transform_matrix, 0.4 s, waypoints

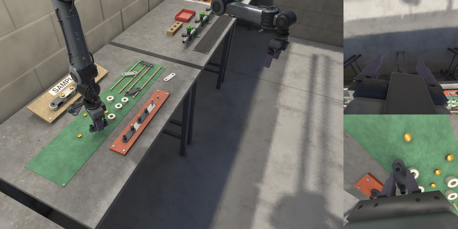R 110 -614 906, 0 -1 -100, -97 23 0, 30. L 526 185 1041, 0 0 -100, 0 -100 0, 94. Base. Camera 831 -975 1726, -45 54 -71, 76 65 2
right matrix: -0.226 -0.974 -0.001 0.110 -0.974 0.226 -0.011 -0.614 0.011 -0.001 -1.000 0.906; gripper: 0.030
left matrix: 1.000 0.000 0.000 0.526 0.000 -1.000 0.000 0.185 0.000 0.000 -1.000 1.041; gripper: 0.094
base: 0.000 0.000 0.000

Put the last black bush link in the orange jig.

right matrix: 0.017 -1.000 -0.005 0.132 -1.000 -0.017 -0.001 -0.472 0.001 0.005 -1.000 0.923; gripper: 0.000
